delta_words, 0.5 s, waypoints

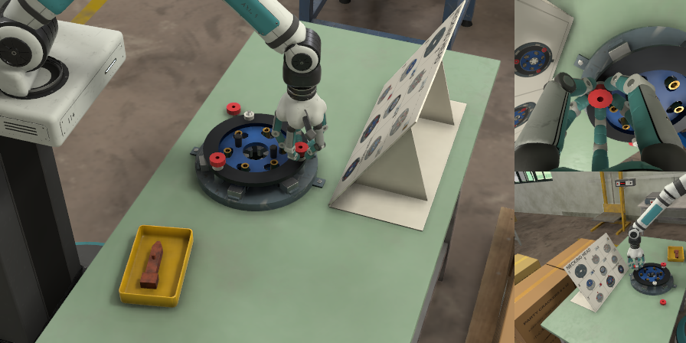R 68 1215 1380, 0 100 0, -70 0 71, 30, tips 0 -22 147, 22 -7 148, 14 19 148, -14 20 148, -22 -7 148. Base. Camera 2108, -1 68 73, 100 2 0

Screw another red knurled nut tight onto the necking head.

R down 2 away 1 cw 59 close 18t500515490i479507486m485480485r515479485l521507486 B500500500
